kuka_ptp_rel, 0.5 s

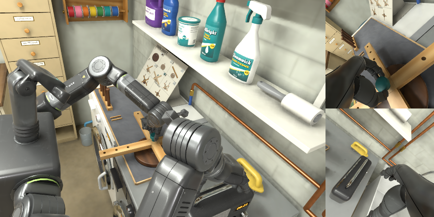R joints 150 68 -91 92 -85 101 -155, 439 -401 333, 0 0 -100, 100 0 0, 96, tips 15 -12 123, 21 106 124, 4 106 125, -13 107 122, -28 104 102. L joints 132 -1 -114 78 108 -108 148, 500 30 118, 1 0 -100, -15 -99 0, 29, tips 15 -24 124, 24 -68 125, 7 -68 125, -11 -43 56, -22 -42 51. Torso joints 183. Base. Camera 167 -611 762, 41 72 -57, 89 -44 8

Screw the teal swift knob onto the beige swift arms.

R: PTP_REL {A1 0.12, A2 -0.21, A3 0.06, A4 -0.23, A5 0.01, A6 0.12, A7 -0.02}
L: PTP_REL {A1 3.07, A2 11.95, A3 3.33, A4 20.96, A5 -17.94, A6 17.43, A7 -28.47}
L: GRIP(14.1)
SET_torso({t1 -1.1})
